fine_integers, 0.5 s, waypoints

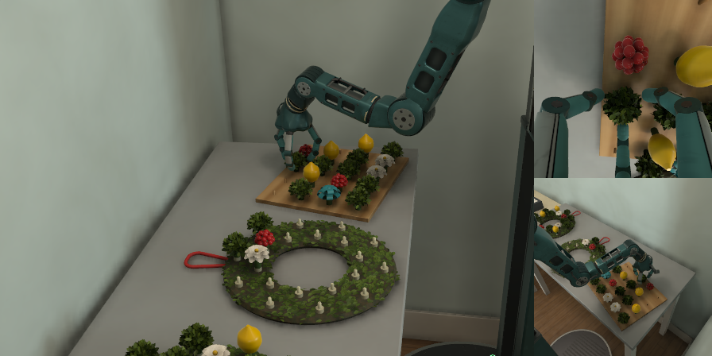R 481 -220 899, 0 0 -100, -74 67 0, 61, tips 0 -39 153, 34 20 152, -34 20 153. Base. Camera 331 1445 1695, 12 -88 -45, -99 -10 -7
48069,-21991,89931,-12663,28737,20,6142,0,-3873,15260,3383,1953,15244,-3398,1962,15271,0,0,0

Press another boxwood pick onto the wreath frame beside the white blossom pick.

48082,-22004,89899,-12637,28722,-19,3900,0,-3112,15259,2827,1663,15242,-2669,1530,15270,-12,0,0
